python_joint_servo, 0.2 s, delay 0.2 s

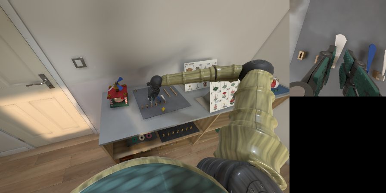R joints 111 61 57 122 72 64 -114, 692 -304 902, 34 -2 -94, -4 -100 1, 18. Torso joints 634. Base. Head -21 42. Camera 128 -30 1488, 69 -26 -68, -35 -94 0
arm.servo_j([1.938, 1.071, 0.996, 2.121, 1.258, 1.121, -1.983])
arm.gripper.move(0.018)
torso.move(0.634)
base.move(0.000, 0.000, 0.000)
head.move(-0.359, 0.741)

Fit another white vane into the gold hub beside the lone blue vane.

arm.servo_j([1.927, 1.069, 0.986, 2.118, 1.243, 1.107, -1.975])
